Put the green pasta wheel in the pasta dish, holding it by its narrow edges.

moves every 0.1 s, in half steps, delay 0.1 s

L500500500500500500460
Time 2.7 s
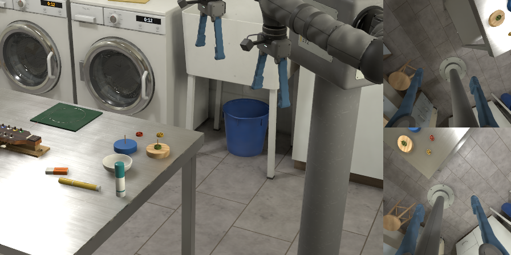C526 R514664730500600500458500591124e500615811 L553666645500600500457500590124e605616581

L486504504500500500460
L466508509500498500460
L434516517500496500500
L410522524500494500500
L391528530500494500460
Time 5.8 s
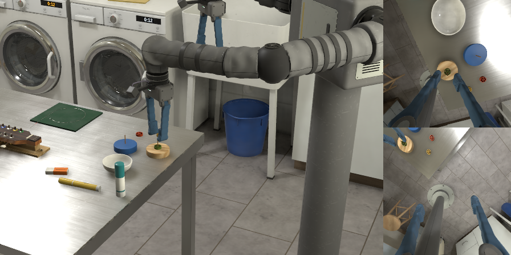C526 R514664730500600500458500591124e500615811 L476707665500600500443500582034e551636629

L496514500
L496514500
L496514500
L497514501
L497514501
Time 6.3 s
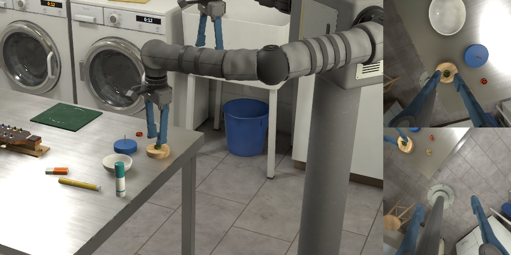C526 R514664730500600500458500591124e500615811 L475710665500600500443500582034e551637631

L500514500
L500514500
L500514500
L500514500
L500514500e501516503
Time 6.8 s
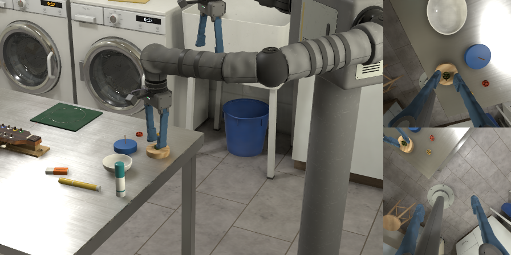C526 R514664730500600500458500591124e500614811 L475713665500600500443500582034e551639631

L500514500
L500516500
L500514500
L500514500
L500500500
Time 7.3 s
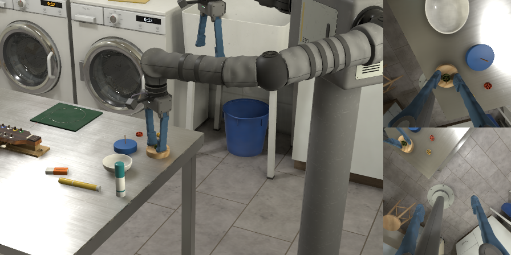C526 R515664730500600500458500591124e500615811 L475715665500600500443500582034e551642632

hold
hold
hold
hold
hold
L500502500
L500504500500500500485
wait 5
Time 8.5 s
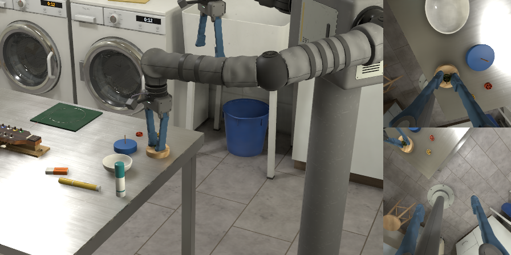C526 R514664730500600500458500591124e500615811 L475716665500600500443500582021e551642632

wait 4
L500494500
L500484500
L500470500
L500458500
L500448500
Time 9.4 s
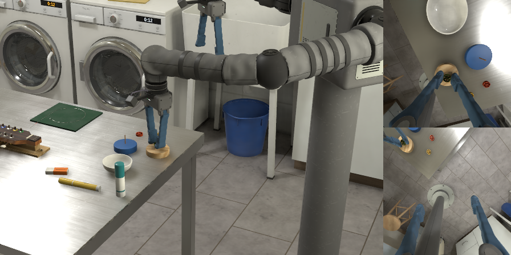C526 R514664730500600500458500591124e500615811 L475712665500600500443500582021e551640631

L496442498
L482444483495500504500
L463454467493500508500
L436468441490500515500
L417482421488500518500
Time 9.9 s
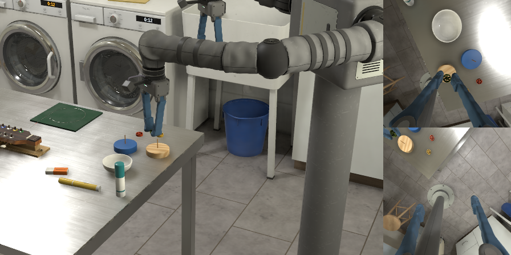C526 R514664730500600500458500591124e500615811 L471702662497600498443500582021e550633631

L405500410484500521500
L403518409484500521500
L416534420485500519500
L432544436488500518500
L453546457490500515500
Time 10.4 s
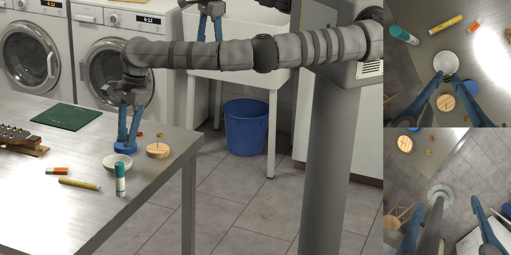C526 R514664730500600500458500591124e500614811 L453703644484598488443500582021e546633642

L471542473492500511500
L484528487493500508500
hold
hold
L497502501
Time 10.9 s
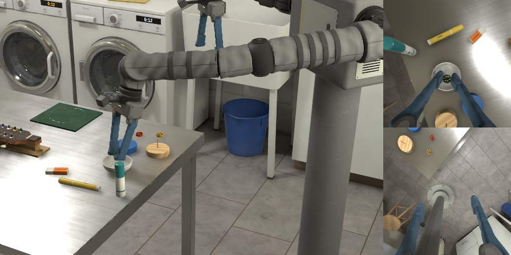C526 R514664730500600500458500591124e500614811 L448710639478596484443500582021e545638648

hold
hold
hold
L500510500
L500520500
L500528500
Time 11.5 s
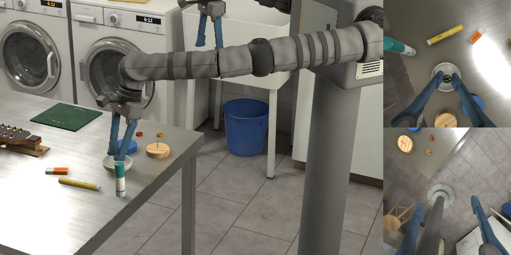C526 R514664730500600500458500591124e500615811 L447710639477596484443500582021e545639649

L500530500
L501528498
L499524497
L498516499
L499512502
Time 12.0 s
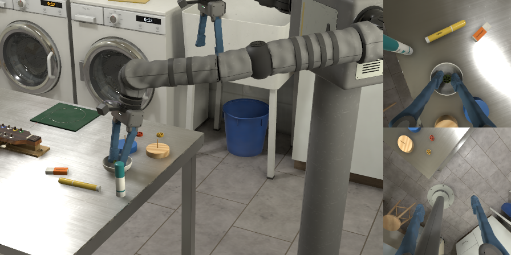C526 R514664730500600500458500591124e500614811 L448716639478596484443500582021e545642653

L500506500
hold
L500502500
Le501502489
hold
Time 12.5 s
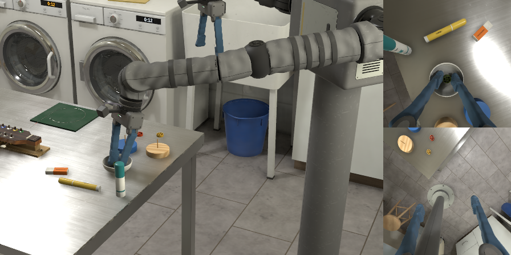C526 R514664730500600500458500591124e500614811 L447717639477596484443500582021e545643656

hold
hold
L500502500502500501508
hold
hold
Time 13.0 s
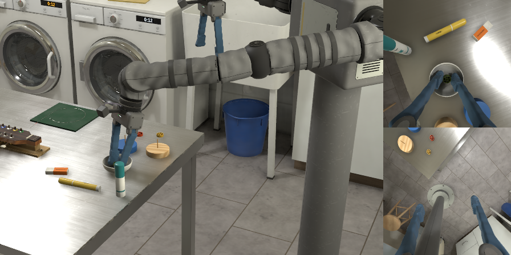C526 R514664730500600500458500591124e500615811 L447717639477596484443500582021e545643655

hold
hold
hold
L500498500
L500486500
L501462498
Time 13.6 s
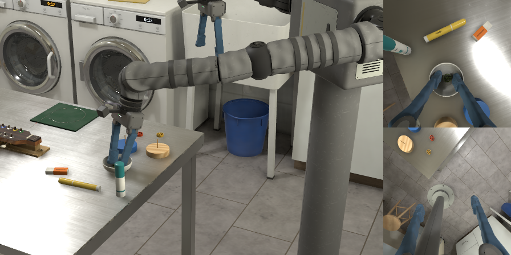C526 R514664730500600500458500591124e500615811 L447717639477596485443500582029e545643653

L501430498
L507404499
L520386504e517440423
L538386505
L554396506
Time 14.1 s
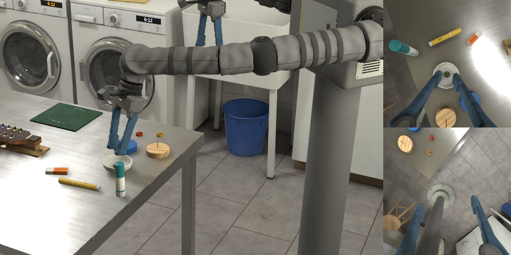C526 R514664730500600499458501591124e500615811 L448703639477596484443500582029e547634642

L558418506
L553442508
L538466505
L521484502
hold
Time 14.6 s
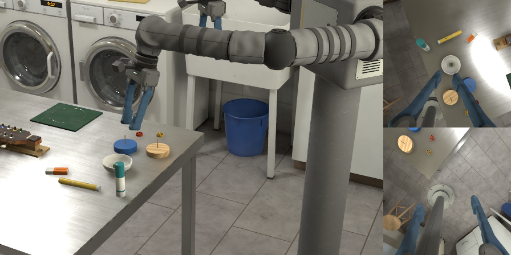C526 R514664730500600499458501591124e500615811 L459686641476596484443499582029e553624624

L502498501
hold
hold
hold
hold
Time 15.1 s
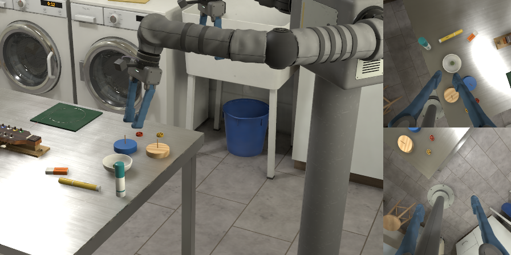C526 R514664730500600500458500591124e500615811 L460685641477596485443499582029e554624624

hold
hold
hold
hold
hold
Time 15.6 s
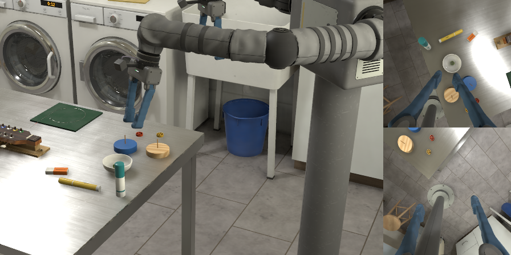C526 R514664730500600500458500591124e500614811 L460685641477596485443499582029e554624624

done
